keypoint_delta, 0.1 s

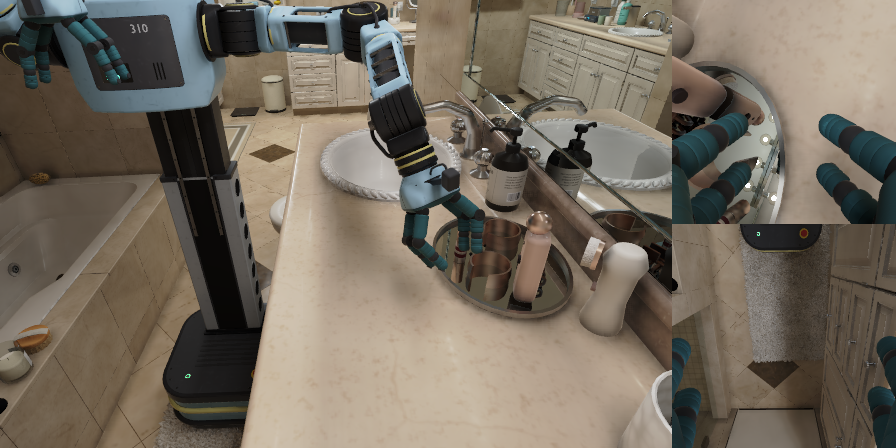R -425 132 680, 0 100 0, 100 0 1, 112, tips 19 -66 131, 19 66 131, -19 66 131, -19 -66 131. L 158 373 491, 35 85 -40, -91 21 -36, 43, tips 19 29 131, 19 -30 131, -19 -30 132, -19 30 132. Camera 1420, -2 54 84, 100 5 0

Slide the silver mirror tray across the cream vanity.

R500500500500500500500500500 L505519503518496508483504493t500489500i500512499m500512499r500488499
